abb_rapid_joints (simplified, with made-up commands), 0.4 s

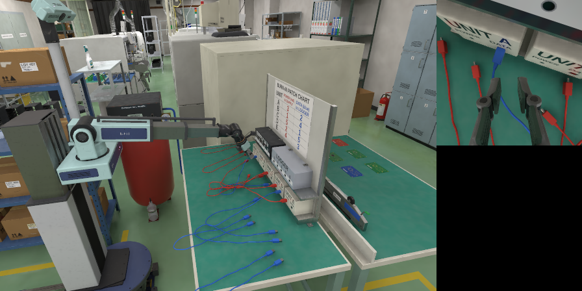R joints -4 81 159 159 11 -54 -22, 922 101 92, 46 19 -87, 38 -93 0, 24. Torso joints 715. Base. Camera 505 -1264 861, 14 89 -44, 98 -18 -4
MoveAbsJ [-4.4,81.5,159.2,159.2,10.9,-53.6,-22.0], v10, fine, tool0;
g_MoveTo 24.1;
Set_torso [715.0];
Set_base [0.0,0.0,0.0];

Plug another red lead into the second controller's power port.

MoveAbsJ [-11.9,81.4,165.8,165.9,11.4,-53.5,-23.0], v300, fine, tool0;
Set_base [-0.1,0.0,0.0];
